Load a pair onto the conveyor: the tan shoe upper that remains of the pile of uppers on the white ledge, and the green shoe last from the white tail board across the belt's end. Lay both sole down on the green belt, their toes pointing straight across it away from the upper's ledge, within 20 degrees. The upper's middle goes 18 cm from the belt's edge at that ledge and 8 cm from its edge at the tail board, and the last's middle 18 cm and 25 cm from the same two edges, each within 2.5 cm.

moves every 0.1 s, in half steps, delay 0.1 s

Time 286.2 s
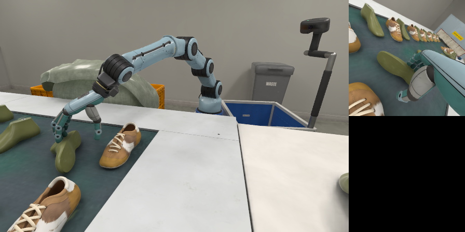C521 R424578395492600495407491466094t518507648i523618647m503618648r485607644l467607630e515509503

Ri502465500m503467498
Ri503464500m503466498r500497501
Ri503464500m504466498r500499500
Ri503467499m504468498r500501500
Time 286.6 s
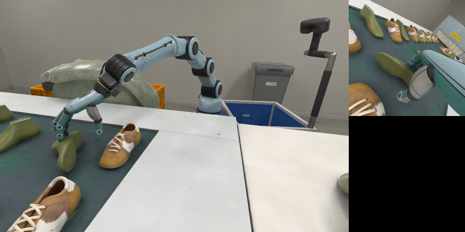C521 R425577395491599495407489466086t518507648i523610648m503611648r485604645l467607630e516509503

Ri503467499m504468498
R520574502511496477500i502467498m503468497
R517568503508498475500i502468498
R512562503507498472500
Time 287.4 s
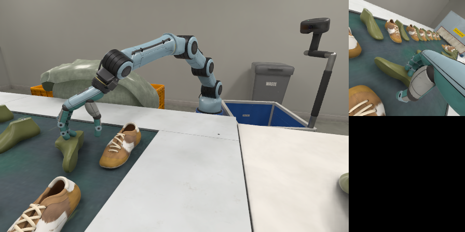C521 R425574395497600491405494468062t518507648i525596649m507578646r485605645l467607630e514509504

R510532503505500480500i502484500m499526503
R518526506i502483500m498525503
R523524509505498487500i500482499m498520503
R530524508i500483499m498516501
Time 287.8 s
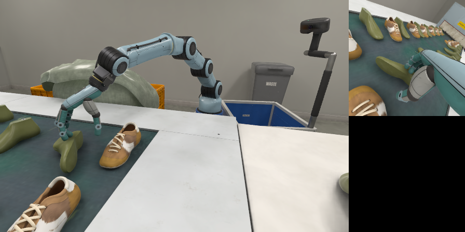C521 R426574396503599490405500469077t518507648i528601651m505603649r485605645l467607630e513508504

R532526509m500501500
R528528507i499491499m501497500
Ri499492499m501494500
R513532501i499495499
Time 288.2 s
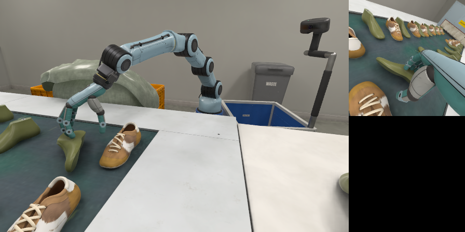C521 R430572397504599489405501469076t518507648i528594650m504607649r485605645l467607630e516505506

Ri499500500m500497501
Ri499503500m500496501
R506532501i499505500
Ri498505500m501495501
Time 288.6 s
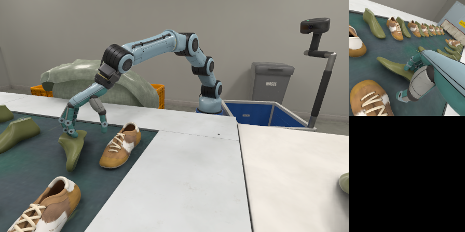C521 R430573397504599490405501469077t518506648i527596649m504606649r485605645l467607630e516505506

Ri498502500
Ri497498501
hold
R506528501505500491500m501495501
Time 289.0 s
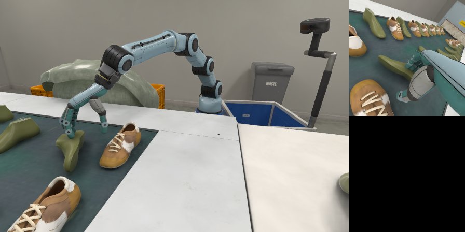C521 R430573397504599490405501469082t518506648i525605649m505607649r485605645l467607630e516505506

R512526503504500489500m500495501
R519522504505502487500m500495501
R526520506506502485500i500494500
R528518507507502483500i500493500
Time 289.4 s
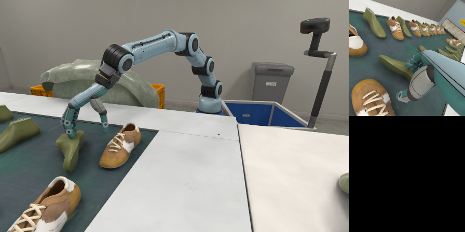C521 R432573397506599490405503469082t518507648i524609649m505603649r485605645l467607630e516504506

R530516508508502482500i501489500
R528514507510502483500i501485501m500502499
R529514506510502483500i500485501m500503499
R525510505509500484500m500503499
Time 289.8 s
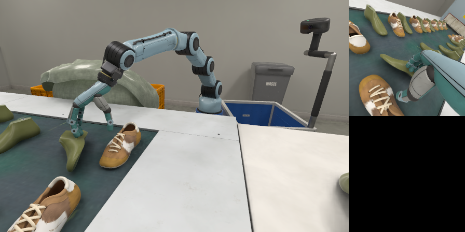C521 R437573398512599493405510471076t518507648i525599649m505602649r485605645l467607630e517504506

R523502504508500486500i501500500m500504500
R521496503507500488500i501505500m500505501
R523492504509500489500i500507500
R522488506508500491500i500507500
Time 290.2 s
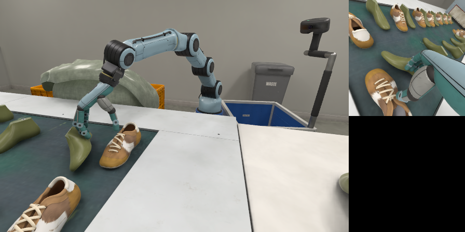C521 R441573399519598497406518472077t518507648i525599649m505604649r485605645l467607630e517505504

R522486506507500492500m500503500
R522486506506500494500
R522484506505498496500m500505500
R519484507505498499500
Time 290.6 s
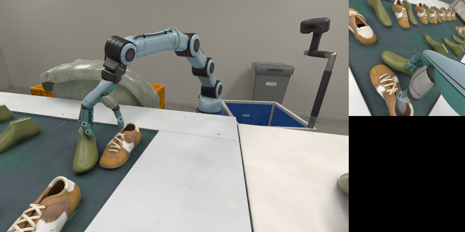C521 R445571400523597501406523473079t518507648i525604649m505603649r485605645l467607630e518505504

R519480507m500501500
R518476506502498504500m500498500
R508470502502496513500
R495464497500494519500
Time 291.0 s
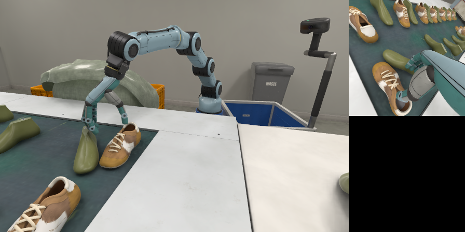C521 R448567401523597503407523472081t518507648i525604649m505606649r485605645l467607630e520502505

R468470491498494522500
R444484485497494521500
R427502482495494520500
R422510482494494518500
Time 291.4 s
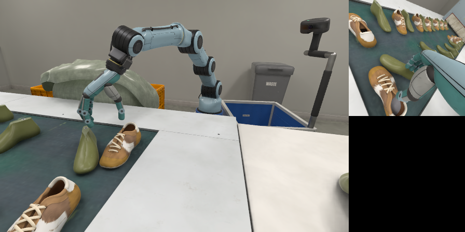C521 R442563400510599504406511469080t518507648i525604649m505605649r485605645l467607630e519504504

R430510484494494515500
R441510486495496513500
R461506491
hold
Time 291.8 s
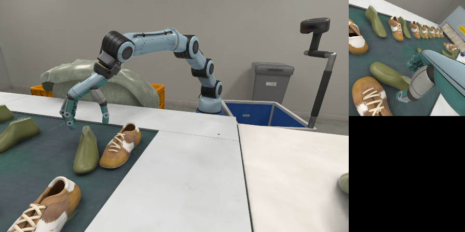C521 R430565397502600501406502465080t518507648i525604649m505605649r485605645l467607630e515509502

hold
R500500500499500502500
hold
hold
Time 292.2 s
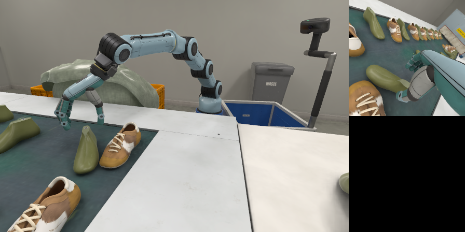C521 R428565396500600500406500465080t518507648i525604649m505605649r485605645l467607630e515509502

hold
R499520497t500503500i500497500m500497500r500497500l500497500
R500540496t500505500i500498500m500499499
R500568493t501513500i500494500m500497499
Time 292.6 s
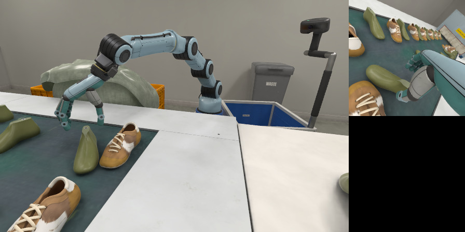C521 R428568396500600500406500465076t518509648i525602649m505603649r486603645l467604630e515510502

R500582493t500501500i500499500m500499500
R499582495m500499500
R501578498500498500500
R500560500
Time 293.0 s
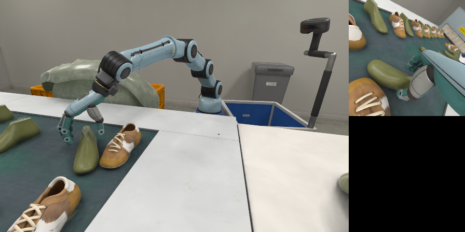C521 R428582395500600500406500465073t518511648i525601649m505602649r486602645l467604630e514513500

R500544500
R499528502
hold
hold
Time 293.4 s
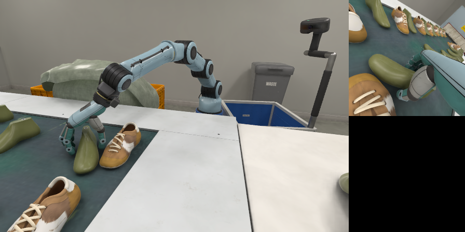C521 R428588395500600500407500464074t518510648i525601649m505602649r486602645l467604630e514514500

hold
Rt500504500i500497500m500497500r500496500l500495500
Rt500505500i500495500m500495500r500495500l500494500
Rt500505500i500495500r500495500l500494500
Rt500505500i500495500m500495500r500495500l500494500
Rt500499500i500495500m500495500r500495500l500494500
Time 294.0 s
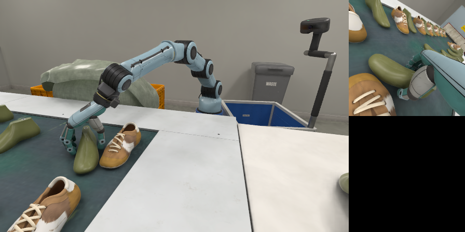C521 R428588395500600500407500464065t518514648i525596649m505598649r486597645l467598630e514514500

Rt500499500i500495500m500495500r500495500l500494500
Ri500495500m500495500r500495500l500494500
Ri500495500m500496500r500495500l500494500
Ri500495500m500496500r500495500l500494500
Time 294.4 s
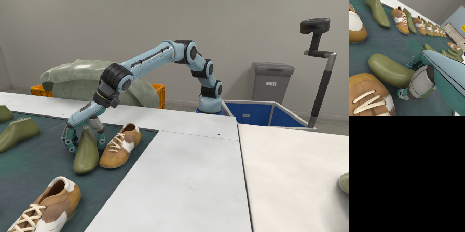C521 R428588395500600500407500464060t518514648i525591649m505591649r486591645l467590630e514514500

Ri500501500m500496500r500495500l500494500
Rt500506500i500497500m500499500r500499500l500500501
Rt501518498i500491498m500497499r500498500l500502500
Rt502530495i499485497m500494498r500496499
Rt502532494i499483497m500492498r500495499
R500492500t502533494i499482497m500490498
R500480500500502500500l500498500
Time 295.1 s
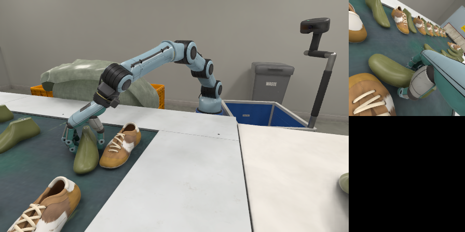C521 R428588395500600500407500464054t518517648i525589649m505589649r485588645l467587630e514514500

R496468507500508500500i500481496
R490458517500518500500r500495499
R483456529497526501500
R479462536499532502500
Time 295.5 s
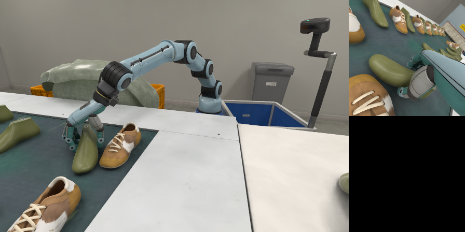C521 R427584397500600500405500470054t518517648i525589650m505589649r485588645l467585630e514513501

R478478538500536500500
R478486538500536500500
R478490538500536500500
R478492538500536500500
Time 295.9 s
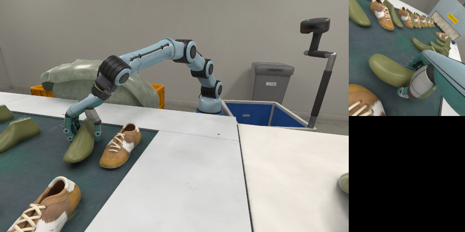C521 R423582403500600500400500490054t518517648i525589650m505589649r485588645l467585630e513513501

R478492538502536501500
R478494538502536501500
R480496537502532501500
R484494530500526500500
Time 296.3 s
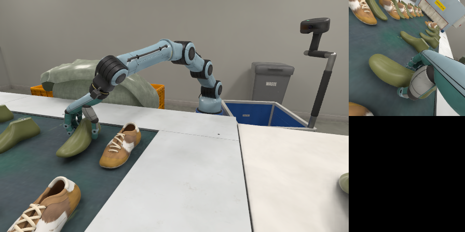C521 R419582410500600500401500512054t518517648i525589650m505589649r485588645l467585630e511515500

R490492522500518500500
hold
hold
Rt500532493m500490497
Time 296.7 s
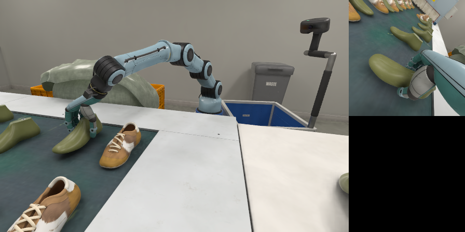C521 R418582413500600500402500522054t518517648i525589650m505589649r485588645l467585630e510516500

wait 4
R499490502
hold
hold
R499506502500498500500
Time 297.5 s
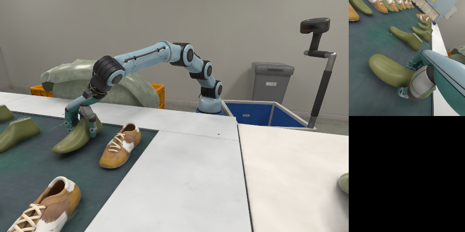C521 R417582413500600500402500522054t518517648i525589650m505589649r485588645l467585630e510516500

R498518503500496500500
R498526503
R498522503
R500510500
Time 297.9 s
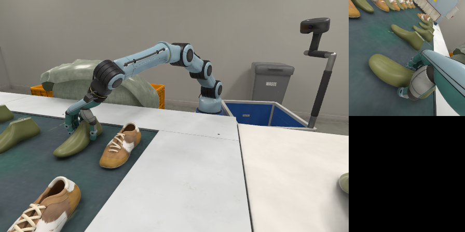C521 R417587414500600500402500520054t518517648i525589650m505589649r485588645l467585630e510517500

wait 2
R500500500500498500500t499525496i499486497m500492498r501496499
R500498500t500508499i500495499m500497499r500499500
Rt500499500i500501500m500501500r500501500
R502494501l500501500
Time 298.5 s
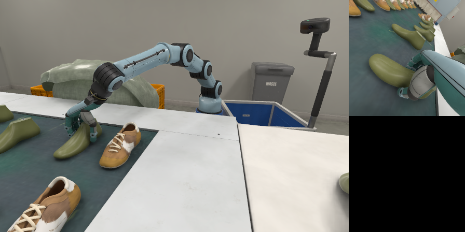C521 R417587414500600500402500520056t518515648i525590650m505589649r485589645l467585630e510517500

R502482501i500501500m500501500r500501500l500502500
R501470503t500499500i500501500m500501500r500501500
R502448504t500497500i500503500m500503500r500503500l500504500
R503426506t500495500i500507500m500507500r500508500l500509500
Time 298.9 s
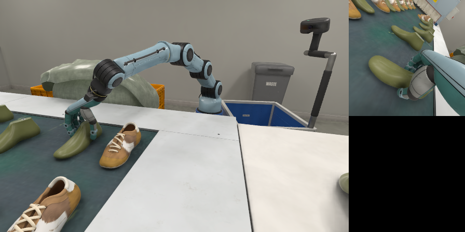C521 R417583414500600500402500519060t518514648i525592650m505591649r485590645l467587630e510516501

R509404512t500494500i500509500m500509500r500511500l500513500
R517394522t500493500i500510500m500511500r500512500l500516500
R530394536t500492500i500510500m500511500r500511500l500512500
R540402547t500491500i500511500m500511500r500511500l500509498
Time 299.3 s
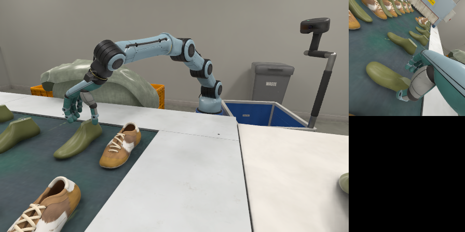C521 R419566417500600500402500519080t518506648i525604650m504604649r485604645l467606630e513508505

R549416554t500490500i500510500m500510500r500510500l500509497
R551428556t500494500
R543446549
R532462537
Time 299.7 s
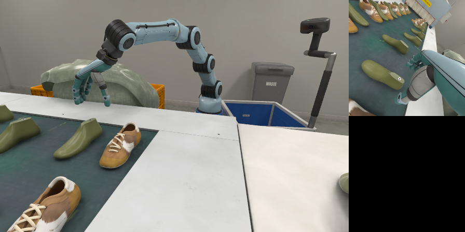C521 R428552426499600500402500519099t518497648i525613650m504613649r485614645l467613627e520494514

R519482523
hold
hold
R500500500
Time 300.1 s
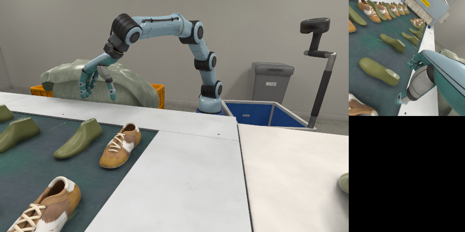C521 R430550429500600500402500519099t518497648i525613650m504614649r485614645l467613627e522491517

hold
hold
hold
hold
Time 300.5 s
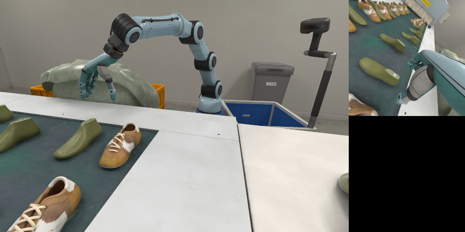C521 R430550429500600500402500519099t518497648i525613650m504614649r485614645l467613627e522491517

hold
hold
hold
hold
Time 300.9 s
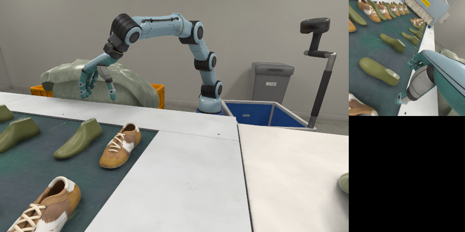C521 R430550429500600500402500519099t518497648i525613650m504614649r485614645l467613627e522491517

done
